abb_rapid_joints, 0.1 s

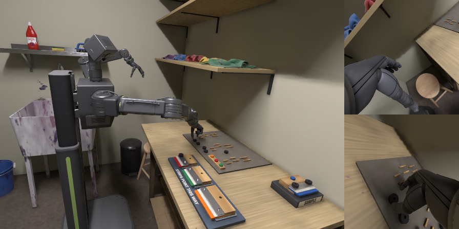R joints 92 30 -112 80 68 -39 46, 640 -109 46, 0 -1 -100, 94 34 0, 22, tips 13 16 105, 13 63 105, 5 36 62, -8 34 55, -18 33 50. L joints 39 119 -15 109 115 -70 10, 378 449 372, 0 0 -100, -100 0 0, 81, tips 13 10 103, 18 -89 104, 3 -90 105, -11 -90 102, -24 -88 86. Torso joints 666. Base. Camera 27 -1065 559, 39 87 -31, 92 -40 6
T_ROB_R: MoveAbsJ [92.0,30.1,-112.5,80.3,67.8,-39.1,45.7], vmax, fine, tool0;
T_ROB_R: g_MoveTo 21.6;
T_ROB_R: Set_thumb [12.8,15.6,104.8];
T_ROB_R: Set_index [12.9,63.1,105.4];
T_ROB_R: Set_middle [5.2,36.4,62.0];
T_ROB_R: Set_ring [-8.1,33.7,55.5];
T_ROB_R: Set_little [-17.6,33.2,50.0];
T_ROB_L: MoveAbsJ [38.7,119.1,-15.4,108.8,115.0,-69.5,9.8], vmax, fine, tool0;
T_ROB_L: g_MoveTo 80.6;
T_ROB_L: Set_thumb [12.6,10.4,103.3];
T_ROB_L: Set_index [17.7,-89.1,104.2];
T_ROB_L: Set_middle [3.4,-89.6,105.2];
T_ROB_L: Set_ring [-10.5,-90.1,102.1];
T_ROB_L: Set_little [-23.6,-87.9,85.7];
Set_torso [666.0];
Set_base [0.0,0.0,0.0];

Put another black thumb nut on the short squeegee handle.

T_ROB_R: MoveAbsJ [91.8,29.7,-113.2,79.7,67.6,-38.3,46.1], vmax, fine, tool0;
T_ROB_R: Set_thumb [13.0,15.8,105.0];
T_ROB_R: Set_middle [5.2,36.3,61.7];
T_ROB_R: Set_ring [-8.2,33.6,55.5];
T_ROB_R: Set_little [-17.8,33.3,49.7];
T_ROB_L: MoveAbsJ [38.6,119.1,-15.3,108.7,115.0,-69.6,9.8], vmax, fine, tool0;
